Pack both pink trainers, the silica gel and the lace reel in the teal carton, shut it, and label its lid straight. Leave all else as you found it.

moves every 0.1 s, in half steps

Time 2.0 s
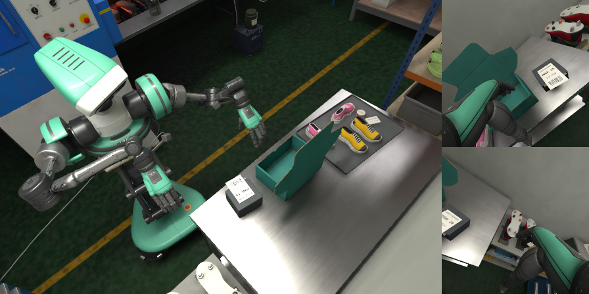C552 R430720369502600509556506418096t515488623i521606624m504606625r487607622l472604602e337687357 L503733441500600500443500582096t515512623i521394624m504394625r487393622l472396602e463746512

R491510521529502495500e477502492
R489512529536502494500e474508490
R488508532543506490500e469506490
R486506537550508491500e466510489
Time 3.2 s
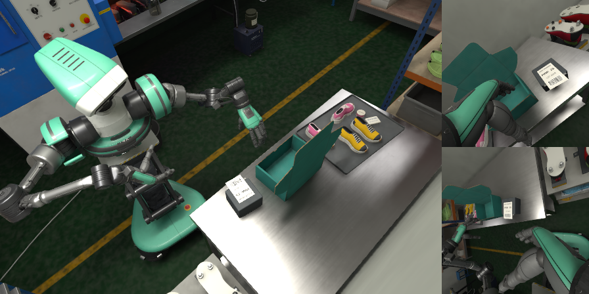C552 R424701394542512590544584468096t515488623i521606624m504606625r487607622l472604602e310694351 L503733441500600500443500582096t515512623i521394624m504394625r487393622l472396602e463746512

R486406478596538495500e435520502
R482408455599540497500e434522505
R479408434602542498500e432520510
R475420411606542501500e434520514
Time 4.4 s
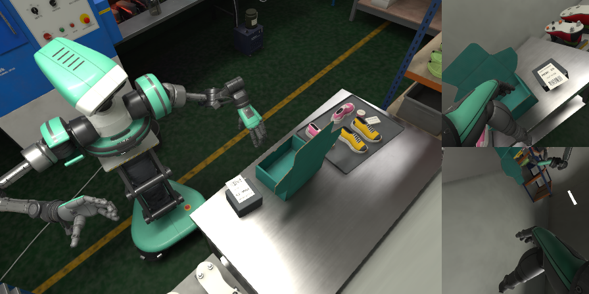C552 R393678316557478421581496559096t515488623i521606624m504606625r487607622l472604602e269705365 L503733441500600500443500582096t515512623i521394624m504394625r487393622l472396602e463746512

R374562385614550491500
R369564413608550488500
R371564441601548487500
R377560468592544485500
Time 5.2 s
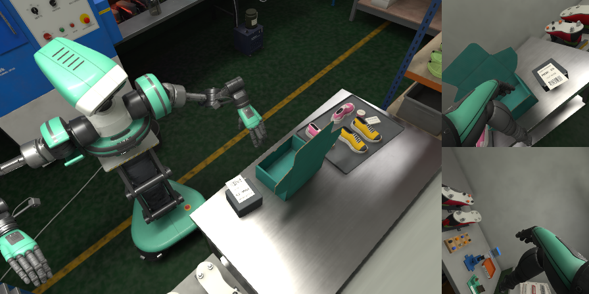C552 R343707303517582445582457461096t515488623i521606624m504606625r487607622l472604602e252708384 L503733441500600500443500582096t515512623i521394624m504394625r487393622l472396602e463746512

R438526532554524490500
R448520534548520492500
R457514531539518492500
R467512527531514494500
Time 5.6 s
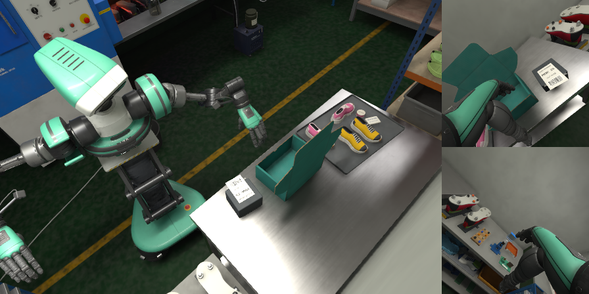C552 R332711311518594472571468437096t515488623i521606624m504606625r487607622l472604602e249708389 L503733441500600500443500582096t515512623i521394624m504394625r487393622l472396602e463746512

R476508523523510496500
R484504516517506497500
R491502509
R497500502504500500500
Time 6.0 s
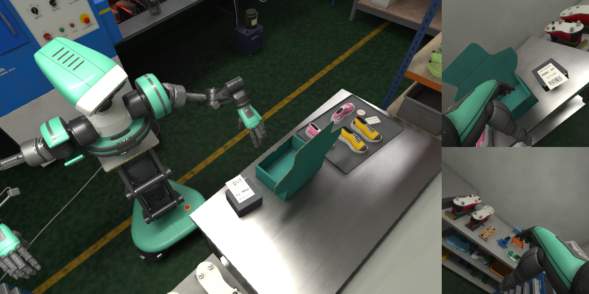C552 R329713314518597481568474432096t515488623i521606624m504606625r487607622l472604602e248709391 L503733441500600500443500582096t515512623i521394624m504394625r487393622l472396602e463746512

R500500500
R500500500500500500500
hold
hold
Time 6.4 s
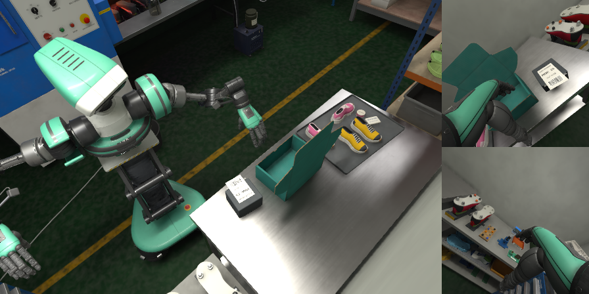C552 R329713314518597482568474432096t515488623i521606624m504606625r487607622l472604602e248709391 L503733441500600500443500582096t515512623i521394624m504394625r487393622l472396602e463746512

B500503500
B501509501
B501515502
B501521503
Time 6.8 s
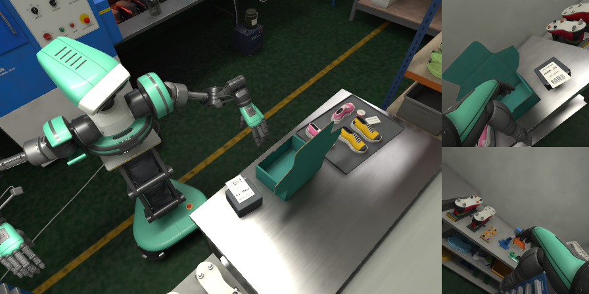C552 R331713315519597482569474432096t515488623i521606624m504606625r487607622l472604602e251709393 L505733443500600500442500582096t515512623i521394624m504394625r487393622l472396602e466746514

B501527503
B502532504
B502537505
B502541506
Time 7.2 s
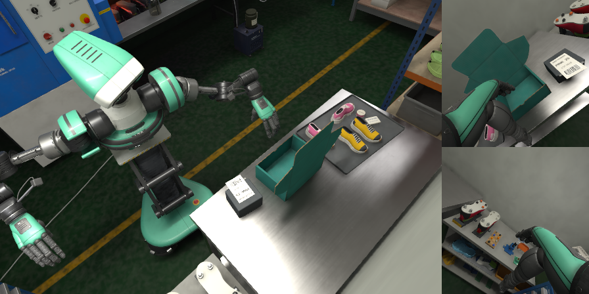C552 R347713323519597482570474433096t515488623i521606624m504606625r487607622l472604602e263709399 L519733453500600500441500581096t515512623i521394624m504394625r487393622l472396602e476746523

B503546506
B503550506
B503553506
R504498503 B503556507
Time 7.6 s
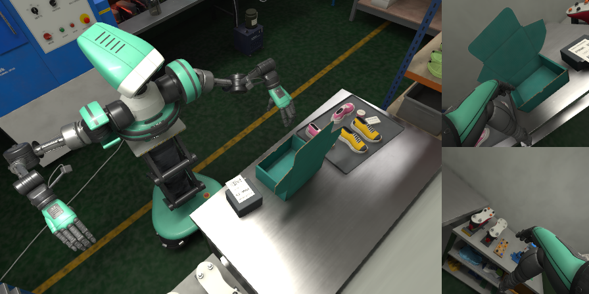C552 R369713335519597483571474434096t515488623i521606624m504606625r487607622l472604602e283709408 L538733468500600500440500580096t515512623i521394624m504394625r487393622l472396602e493746536

B503559508
B503561508
B503562508
B503564508
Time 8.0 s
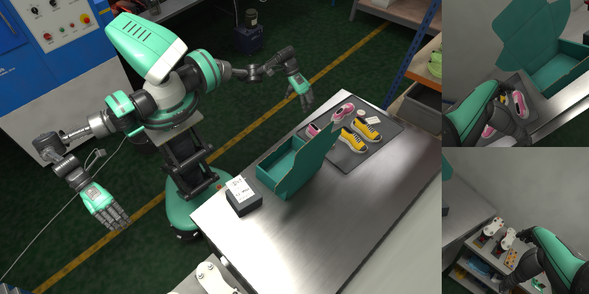C552 R395713350520597483572474436096t515488623i521606624m504606625r487607622l472604602e306709420 L561733487500600500438500578096t515512623i521394624m504394625r487393622l472396602e514746553

B504564508
B504564508
B503563508
B503561508
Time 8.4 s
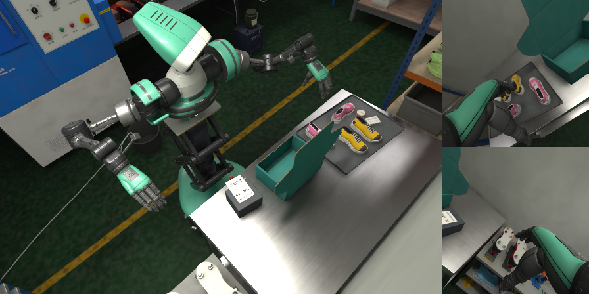C552 R418713363520597483574474438096t515488623i521606624m504606625r487607622l472604602e331709434 L581733504500600500436500577096t515512623i521394624m504394625r487393622l472396602e535746572

B503559507
B503557507
B503555507
B503551507
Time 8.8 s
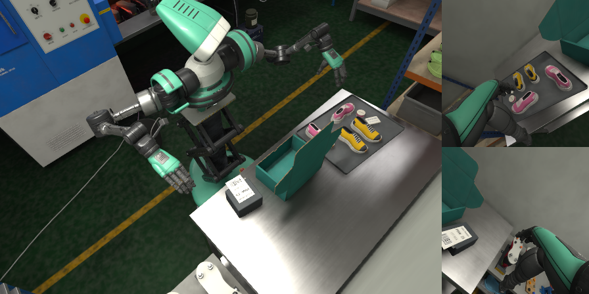C552 R441713378520597484575474439096t515488623i521606624m504606625r487607622l472604602e353709446 L601733522500600500434500575096t515512623i521394624m504394625r487393622l472396602e554746589

B503547506
B503543505
B502538505
B502533504
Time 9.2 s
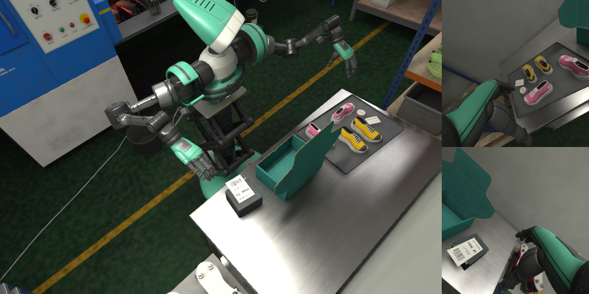C552 R459712390520597484576474441096t515488623i521606624m504606625r487607622l472604602e369709456 L616733536500600500433500574096t515512623i521394624m504394625r487393622l472396602e568746602

B501528504
B501523503
B501517502
B501511501
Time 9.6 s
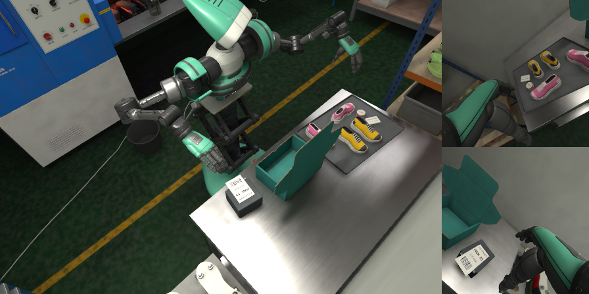C552 R469712397520597484577474441096t515488623i521606624m504606625r487607622l472604602e378709462 L625733545500600500432500574096t515512623i521394624m504394625r487393622l472396602e575746610

hold
hold
hold
hold
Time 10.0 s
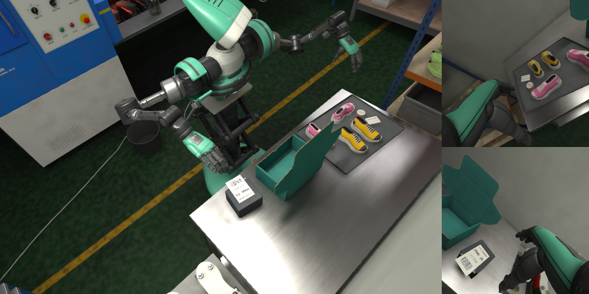C552 R468713396521597484577474441096t515488623i521606624m504606625r487607622l472604602e379709463 L624733545500600500432500574096t515512623i521394624m504394625r487393622l472396602e576746611

hold
hold
hold
hold
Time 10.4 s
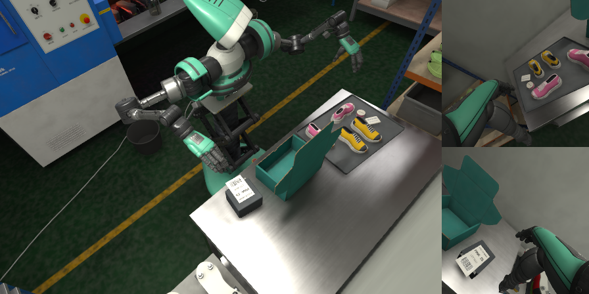C552 R469713397521597484577474441096t515488623i521606624m504606625r487607622l472604602e379709463 L625733545500600500432500574096t515512623i521394624m504394625r487393622l472396602e576746611

hold
E495499
E474494
E447488
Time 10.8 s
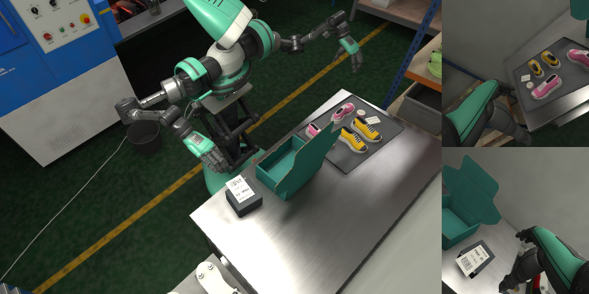C552 R469713396521597484577474441096t515488623i521606624m504606625r487607622l472604602e379709463 L625733545500600500432500574096t515512623i521394624m504394625r487393622l472396602e576746611

E426483
E426483
E447488
hold
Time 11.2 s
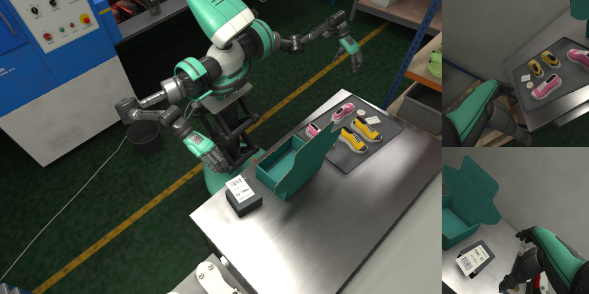C552 R469713396521597484577474441096t515488623i521606624m504606625r487607622l472604602e379709463 L625733545500600500432500574096t515512623i521394624m504394625r487393622l472396602e576746611

hold
hold
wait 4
Li499500500m500505500r500501500
Li497500500m500529496r500518501l500505503
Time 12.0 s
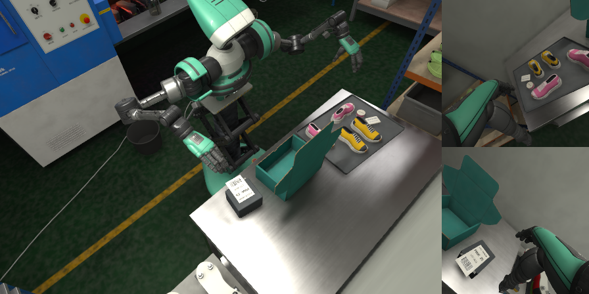C552 R469713396521597484577474441096t515488623i521606624m504606625r487607622l472604602e379709463 L625733545500600500432500574096t515512623i521394624m504395625r487393622l472396602e576746611

Li496500500m501553477r501547490l503533506
Li495500500m502553460r502563461l507560489
Lm502532455r502545450l507558460
Lr501518457l502530454
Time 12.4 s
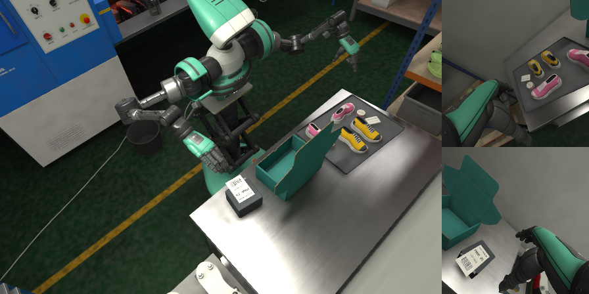C552 R469713396521597484577474441096t515488623i521606624m504606625r487607622l472604602e379709463 L625733545500600500432500574074t515512623i516395624m505451595r489453598l477445602e576746611

Lm500501489l501506472
Lm500500497r501500494l500497490
Lr501500498l500499497
L509500486500504500500t500495502i500511502l501500496
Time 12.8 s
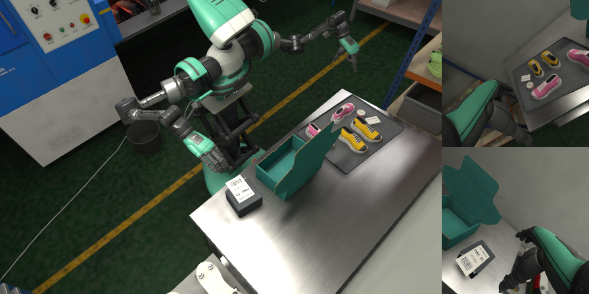C552 R469713396521597484577474441096t515488623i521606624m504606625r487607622l472604602e379709463 L625733545500600500432500574072t515512623i515395624m506456575r490460567l478460562e576746611

L527500462500510500500t500489502i500517500
L544500438500514500500t500489501i500516496
L556500422500518500500t500489500i500512490
L564500415499520499500t500491495i500505492e544460444
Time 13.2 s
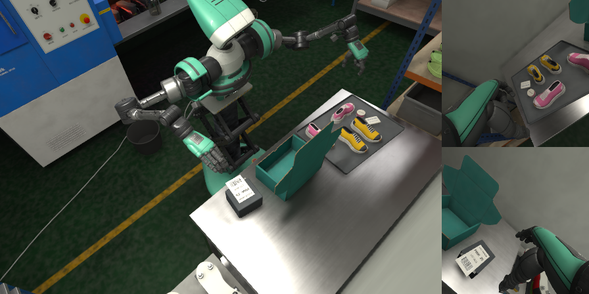C552 R469713397521597484577474441096t515488623i521606624m504606625r487607622l472604602e379709463 L633733533499600501440499580050t515500625i515415620m506456575r490460567l479461559e583737607

L567500413499522499500t500490489i500504492e541478417
L564500410499522499500t500490491i500502499m500500499r500500499
L564500410497522497500t500487500i501511495m500500497r500500498l500499499
L561504410497522497500t500500499i500500498m500501500r499500500l500500501
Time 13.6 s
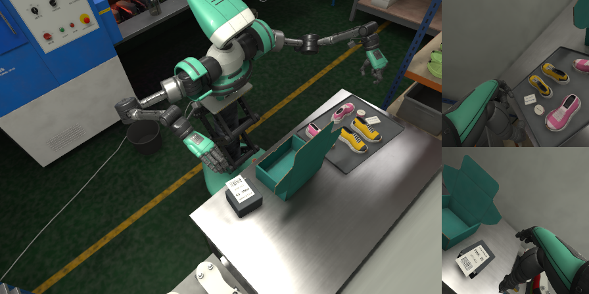C552 R469713396521597484577474441096t515488623i521606624m504606625r487607622l472604602e379708463 L647733515499600501454499589033t515487616i515421614m506456574r490460566l479461559e591732587

L561516412499522499500t500500497i500499500m500500501l500500501
L555538423499522499500t500495495i500502501m500500499r500500499l500500499
L541566438499520496500t499502497i499498500m500499500r501500500l500500499
L527590462499514496500t500501500i500501498r500500499
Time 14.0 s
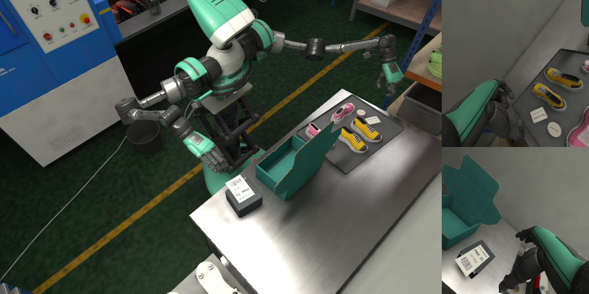C552 R469713396521597484577474441096t515488623i521606624m504606625r487607622l472604602e379708463 L659741499499600501468499595028t515483613i515423613m506456573r490460565l479461559e593726568

L512604484499510499500t500498500i501504498m500500498r500500498l500500498
L503608494499508499500t500502498i500498500m500501501r500500501l500500501
L500608500499508499500t500502497r500500501
L499600501500506500500m500500502
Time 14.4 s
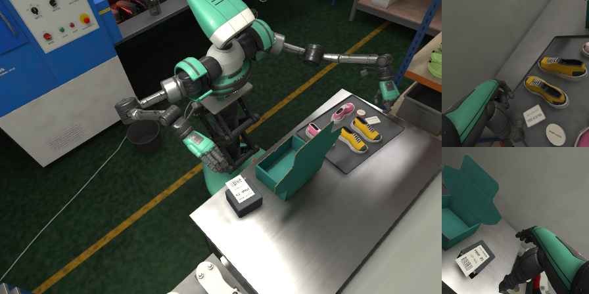C552 R469713397521597484577474441096t515488623i521606624m504606625r487607622l472604602e379708463 L661764496500600500475500597032t515486612i515421612m506457574r490460566l478461559e590734566

L499582501500506500500i500498500
L499554499
L500524500
hold
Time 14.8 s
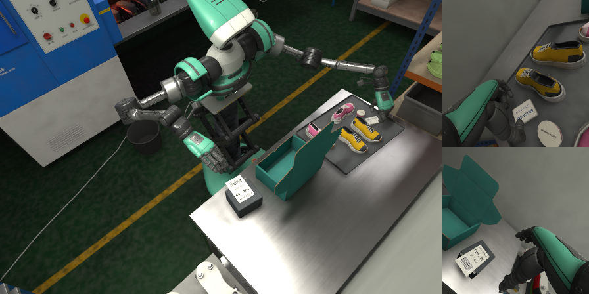C552 R469713396521597484577474441096t515488623i521606624m504606625r487607622l472604602e379708463 L661777496500600500478500598035t515487611i515419612m506456575r490460566l478461560e589738566

hold
hold
hold
L500512500
L500528503500498500500
